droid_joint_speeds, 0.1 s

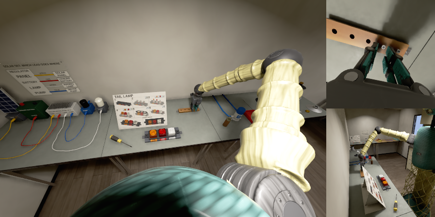R joints 117 56 20 91 -70 -44 -149, 694 -583 43, 1 0 -100, -24 -97 0, 24. Torso joints 808. Base. Head -22 46. Camera 125 -31 807, 64 -26 -72, -37 -93 0

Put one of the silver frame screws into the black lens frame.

[-0.01, -0.07, -0.03, -0.02, -0.02, -0.03, 0.05, 0.94, 0.000, 0.000, 0.000, 0.00, 0.00, 0.00]
